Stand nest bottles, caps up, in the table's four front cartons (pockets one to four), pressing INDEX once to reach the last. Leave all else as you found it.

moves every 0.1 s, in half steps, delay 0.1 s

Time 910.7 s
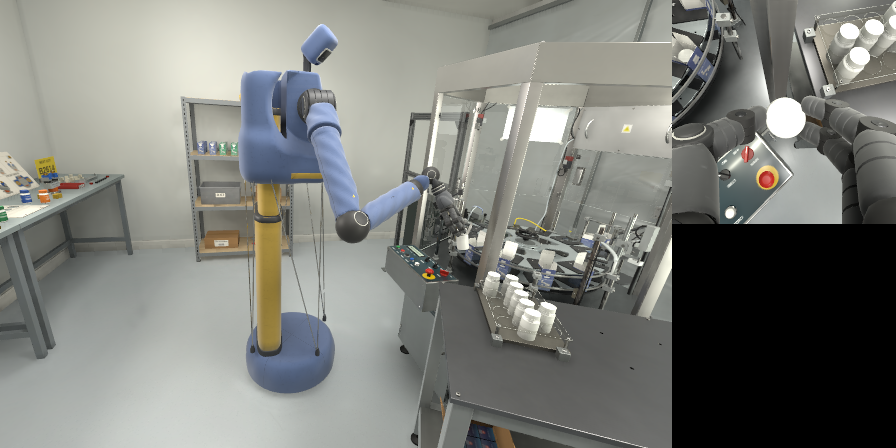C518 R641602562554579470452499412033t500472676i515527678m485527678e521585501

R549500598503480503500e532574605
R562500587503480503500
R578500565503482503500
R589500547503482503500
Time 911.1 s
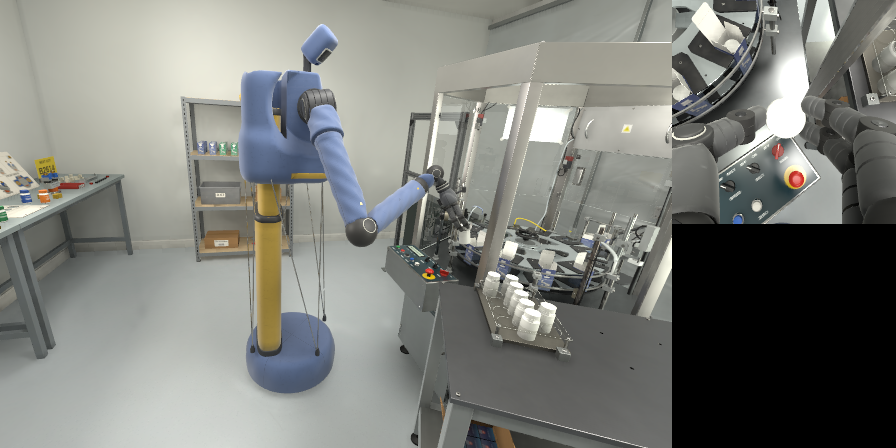C518 R654604579555581479464499407033t500472676i515527678m485527678e530598522

R598500525504484505500
R604500508501486504500
R604498491501490504500
R606500482503492503500
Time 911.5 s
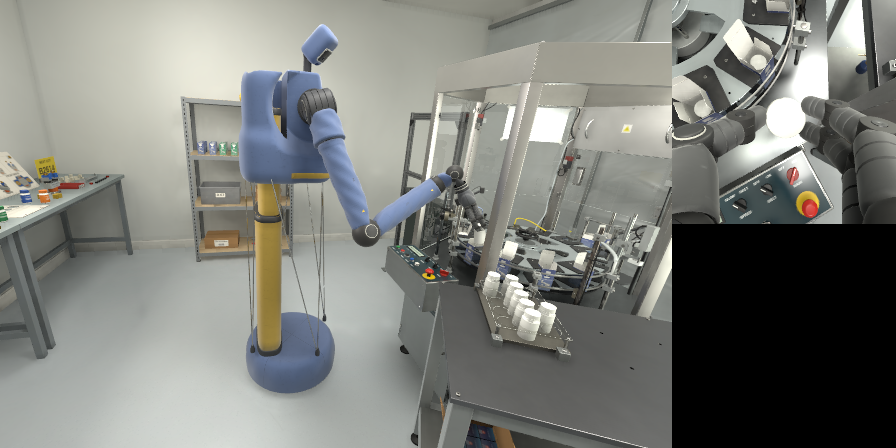C518 R676604582553584486475500403033t500472676i515527678m485528678e539609555

R604502477503494503500
R603504473503496503500
R601504467505498503500
R600506465507500502500
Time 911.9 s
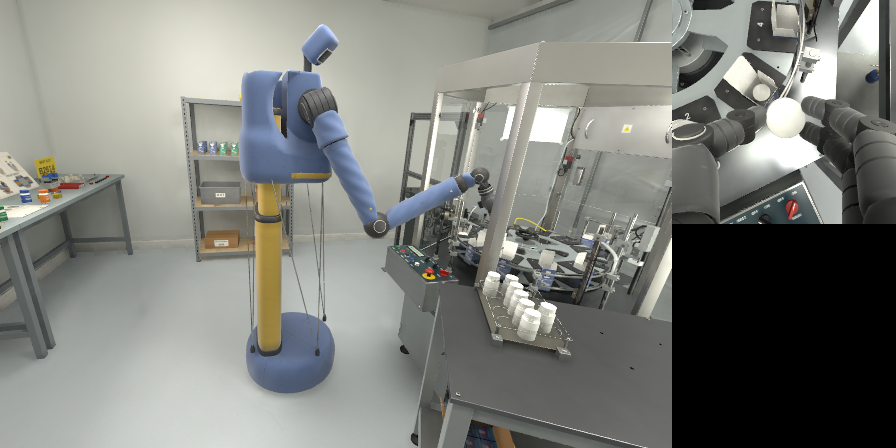C518 R699606577549587492479504402033t500472676i515527678m485528678e554606579

R600508463508500504500
R600506463508500504500
R594506465508500504500
R588506467507500502500
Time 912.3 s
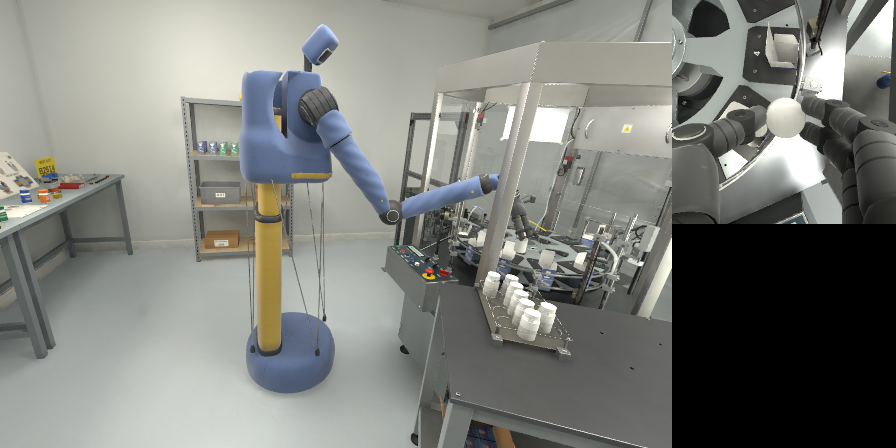C518 R720609569545589499479509403033t500472676i515527678m485527678e572593593

R565504475504502501500
R543500482504502501500
R520496489
hold
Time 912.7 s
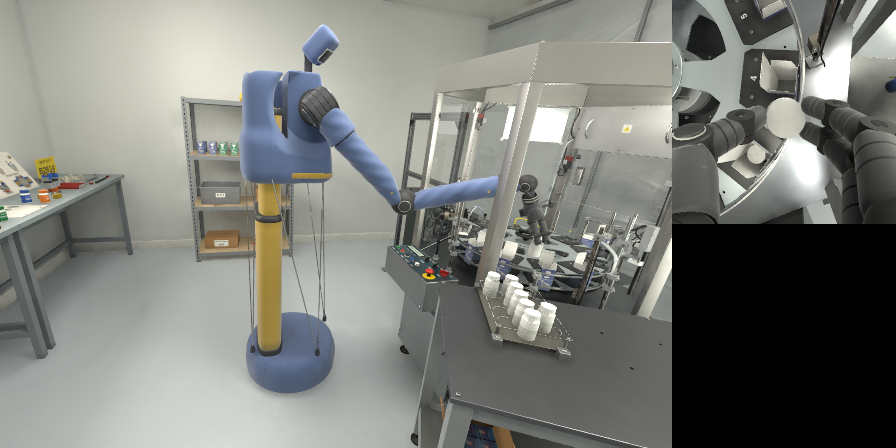C518 R731610566544590503479513403033t500472676i515527678m485527678e582583596

R497496499
hold
hold
hold
R510498497498500501500
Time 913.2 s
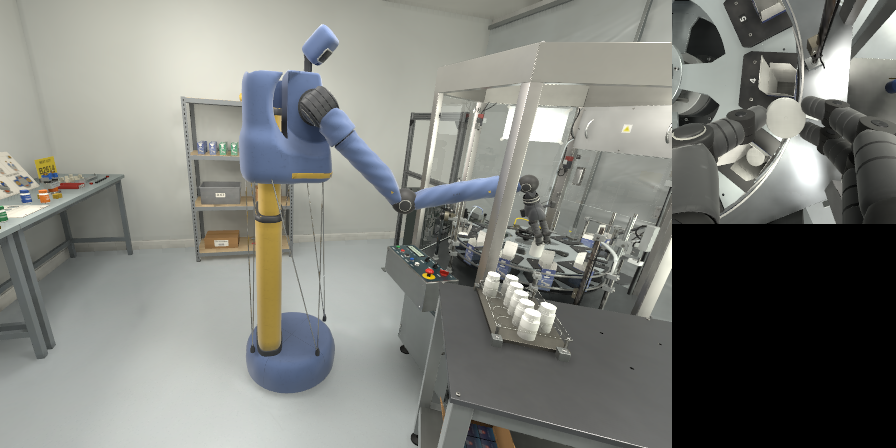C518 R731611565544590502479513403033t500472676i515527678m485527678e582583596

R523502494
R541504497499502503500
R554506504499500503500
R561504512498500501500
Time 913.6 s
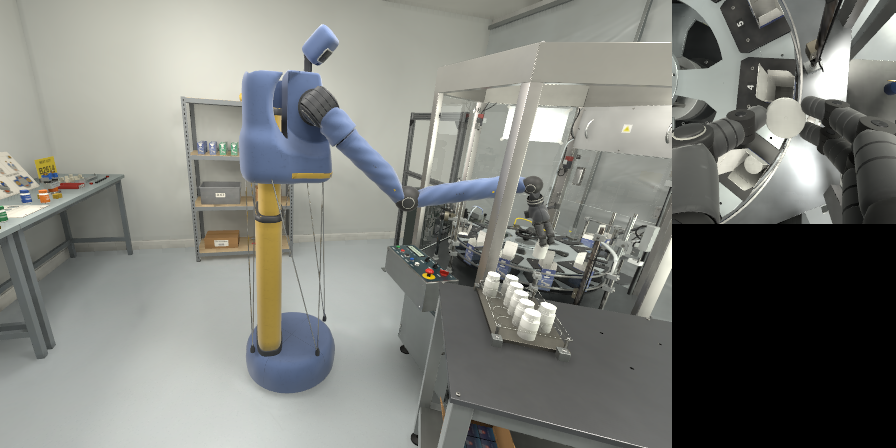C518 R736612564543590501478512403033t500472676i515527678m485528678e586578595

R554506518
R542502526
R528502527
R512506517
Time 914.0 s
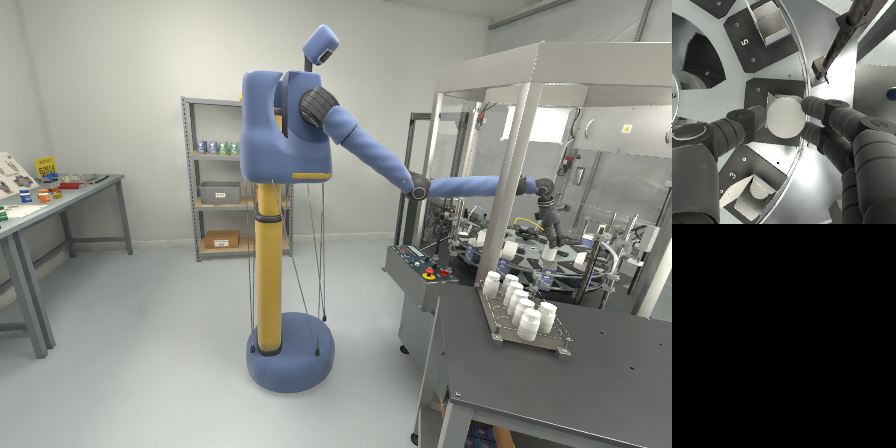C518 R749614567542591501478511403033t500472676i515527678m485528678e596566596

R501512504
R495520491e503498489
R493526484e501500485
R491528480
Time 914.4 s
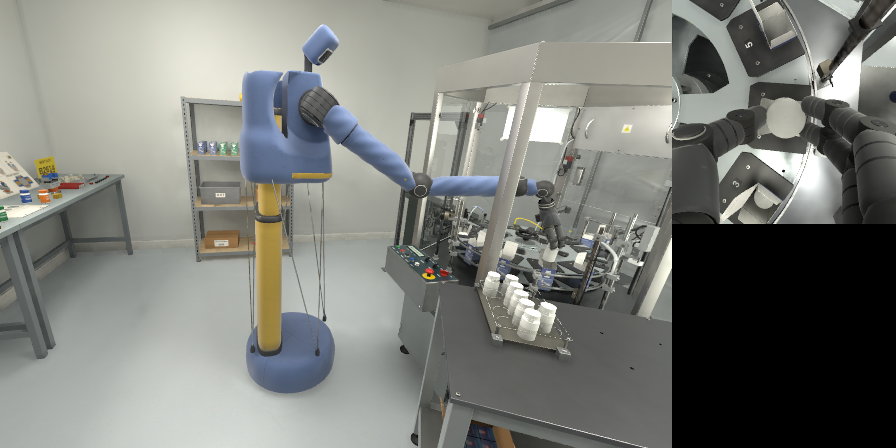C518 R751619568542591500478511403033t500472676i515527678m485527678e596565596

R493524485
R494526494
R496528499497500499500
R497532503494500500500
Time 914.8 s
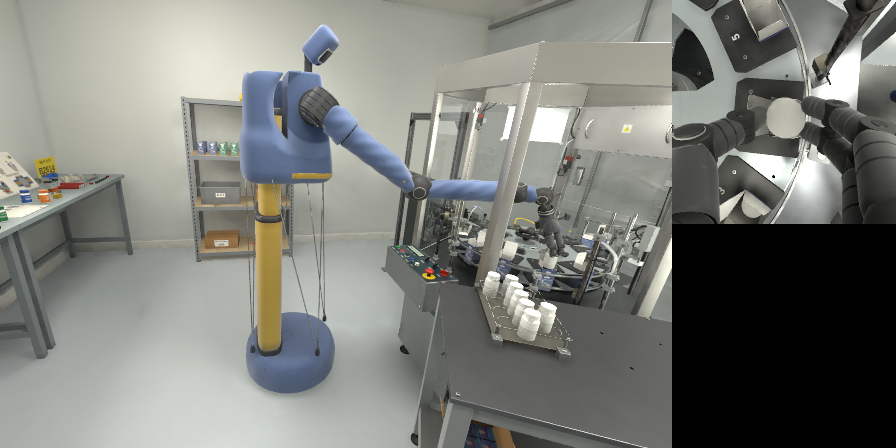C518 R750625565543590501478511403033t500472676i515527678m485527678e595567596

R497534505494500500500
R497536505494500500500
R497538505492500502500
R497526505
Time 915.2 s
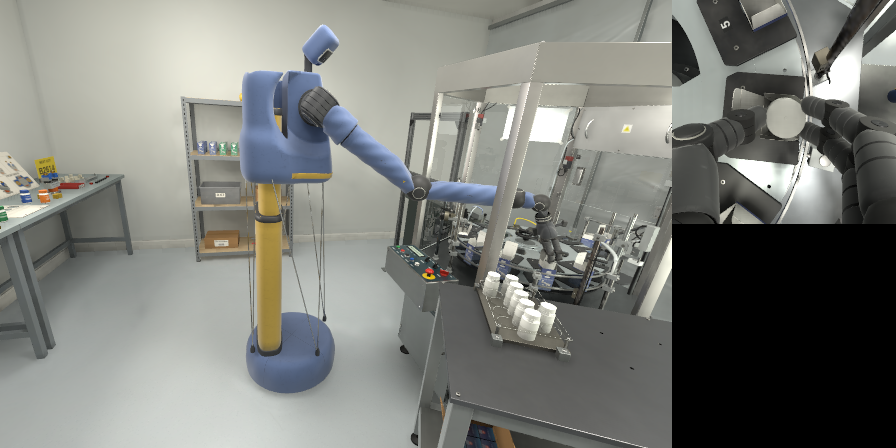C518 R750634566542591497478506403033t500472676i515527678m485527678e596566595

R497514503
R494506502497500499500
R496498501
hold
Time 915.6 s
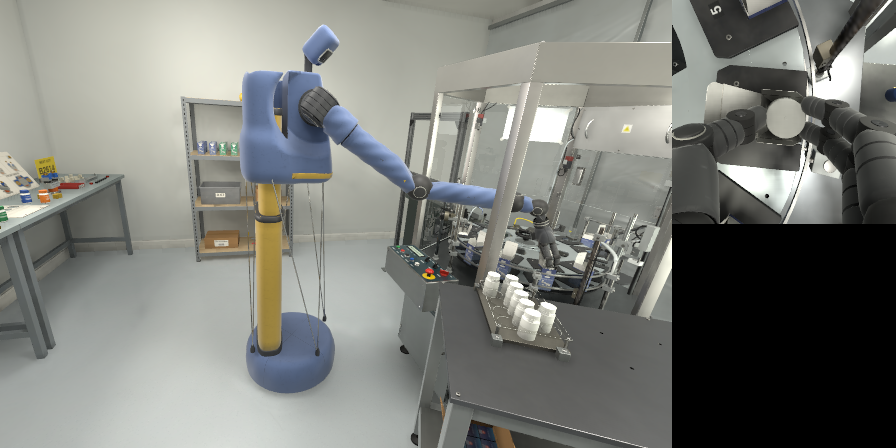C518 R750638566541591494478504402033t500472676i515527678m485527678e596566595

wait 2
Rt500507498i500495499m500494498
R496494499t500502500i500498500m500498500
R495494497t500499500i500501500m500501500
R494492496t500498500i500502500m500502500
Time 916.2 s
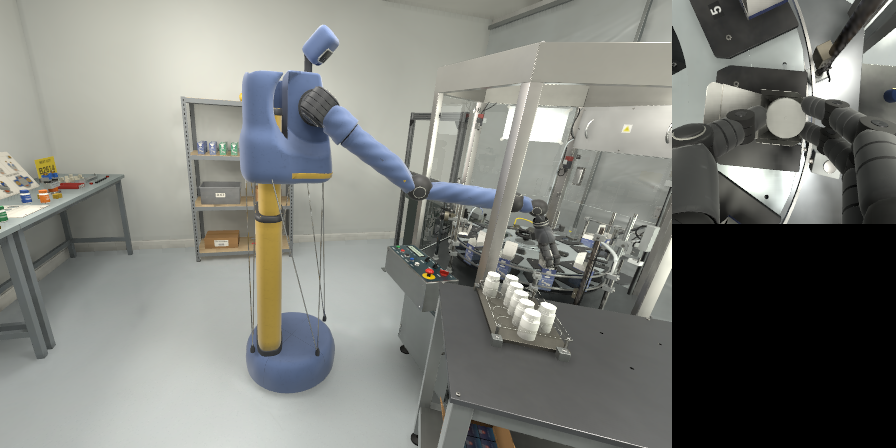C518 R750638566541591494478504402034t500471677i515527678m485528678e596566595

R494486496t500497500i500503500m500503500
R494478496t500496500i500504500m500504500
R494456494497502499500t500494500i500506500m500506500
R489434493494502496500
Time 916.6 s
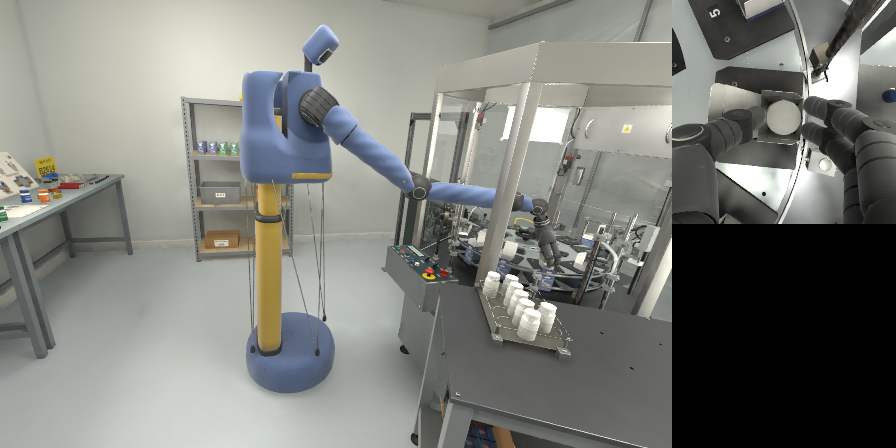C518 R750635565542591494478504402042t500467677i515531678m485532678e595567595

R472418497494500494500
R446420503493500492500
R419440516496500493500
R400468528496500495500e424586491
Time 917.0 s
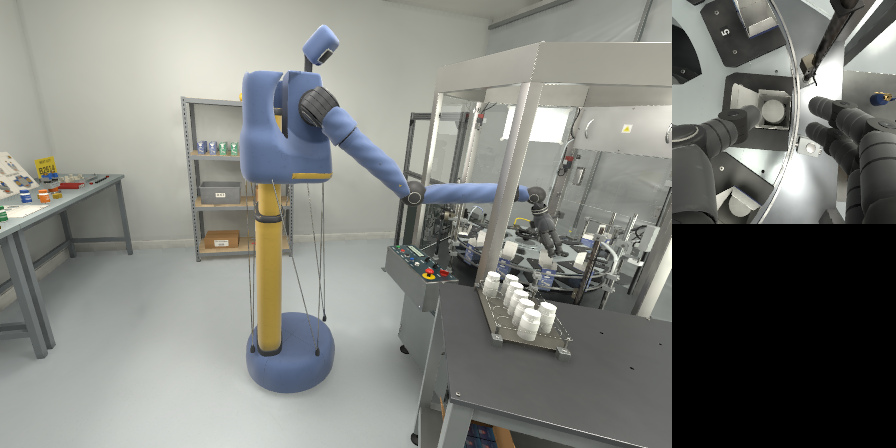C518 R742619565547588490478501403050t500463677i515535678m485536678e584581596

R391484533e417584485
R390490531499500498500e418576480
R392490531499500498500
R391490533499500498500
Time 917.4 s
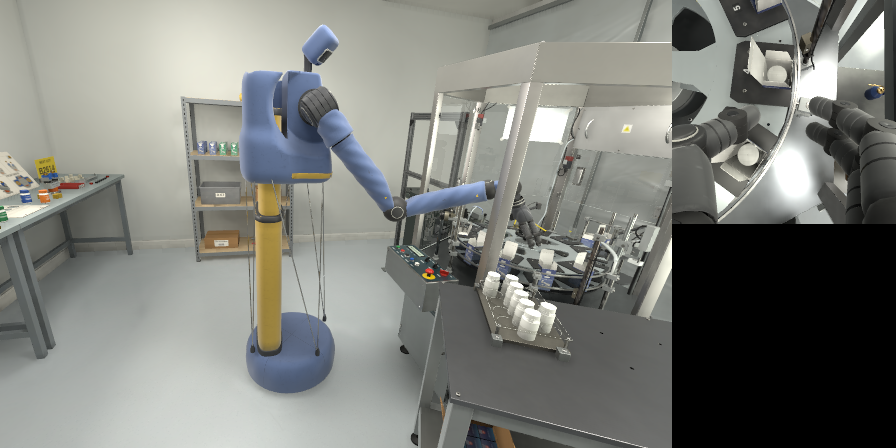C518 R720615571550586489478500402050t500463677i515535678m485536678e565599591

R391488533499500498500
R390488531499500498500
R390486530499498498500
R390486530499496498500
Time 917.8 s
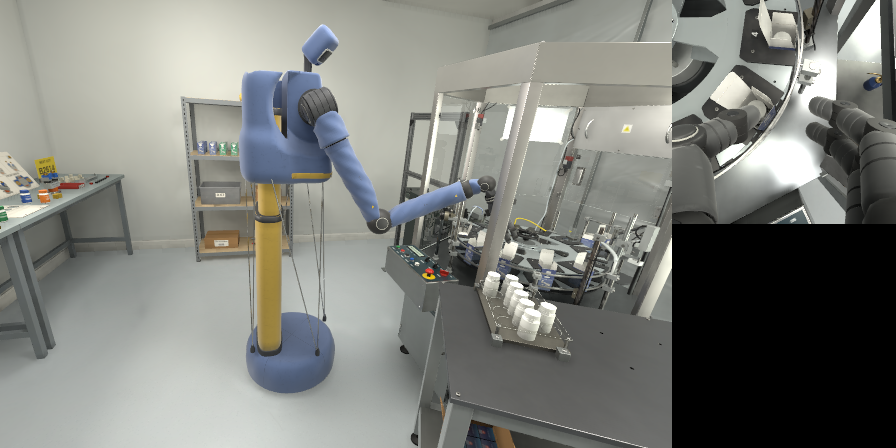C518 R698613578552584488478500403050t500463677i515535678m485536678e548609578

R389486528499494498500
R388486526502494499500
R390486523502492499500
R389486521500490500500
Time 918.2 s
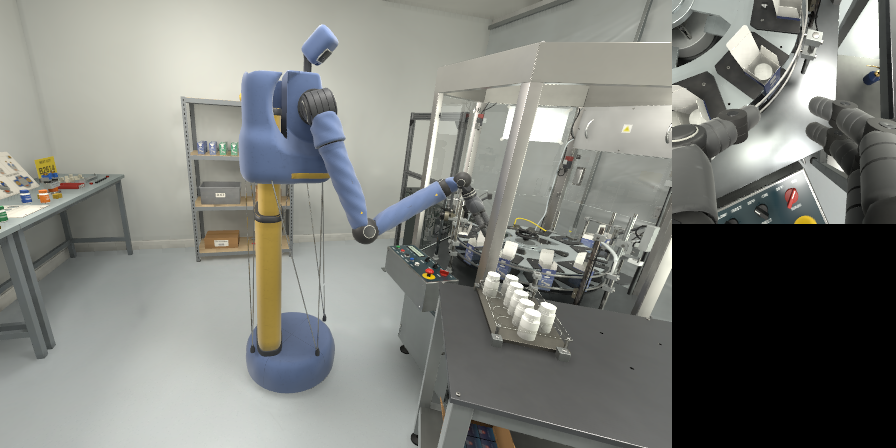C518 R675610584555583490481500402050t500463677i515535678m485536678e531615562

R387486516500490500500
R387488507500492500500
R385492502500492500500
R387492497499490498500
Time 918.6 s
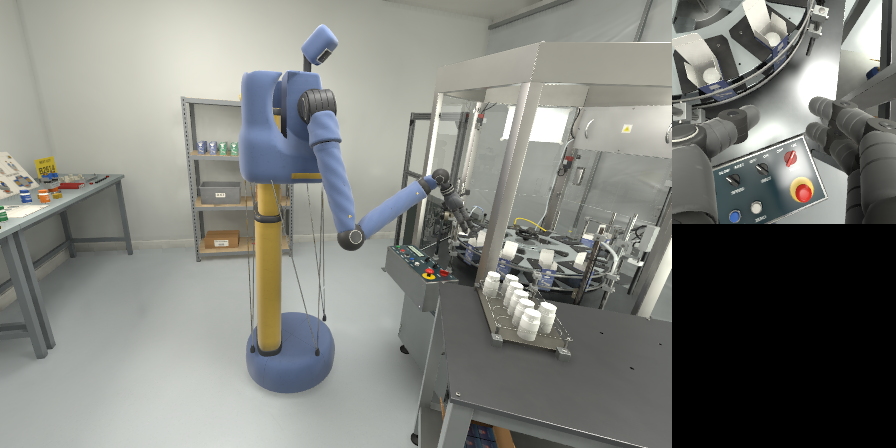C518 R651608586557582493488500401050t500463677i515535678m485536678e514616548

R393494493499492498500
R401496492500492500500
R424498491
R449498493500498500500
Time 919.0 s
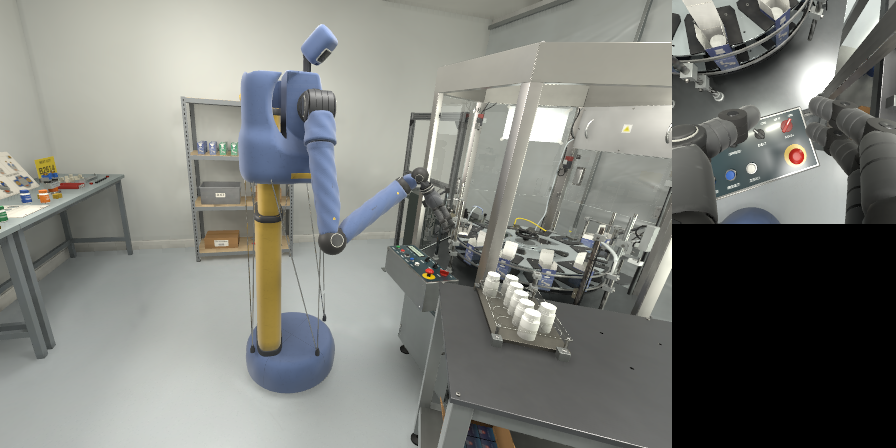C518 R630607585559581497494501400050t500463677i515535678m485536678e496618543

R473498496
hold
hold
R498498501
